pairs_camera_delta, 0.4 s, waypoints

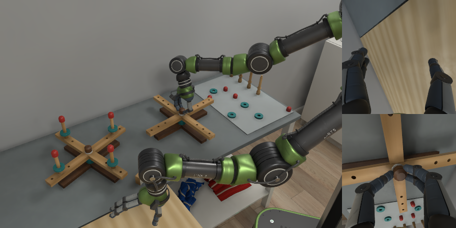R 54 -20 1540, -11 69 72, -62 -61 49, 19, tips 0 -18 143, 12 17 145, -12 19 146. L -113 324 1016, -53 70 48, 84 36 40, 126, tips 0 75 145, 12 -74 147, -12 -74 147. Base. Camera 1033, 1 -79 -62

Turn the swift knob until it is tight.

R: position x=-1 y=+3 z=+3 rotation rx=-1.3 ry=+48.3 rz=+37.8 grip=-15 thumb thumb_x=+0 thumb_y=+28 thumb_z=-15 index index_x=+0 index_y=-25 index_z=-11 middle middle_x=+0 middle_y=-26 middle_z=-11 | L: position x=+0 y=+0 z=+0 | base forward=+0 left=+0 turn_left=+0.0
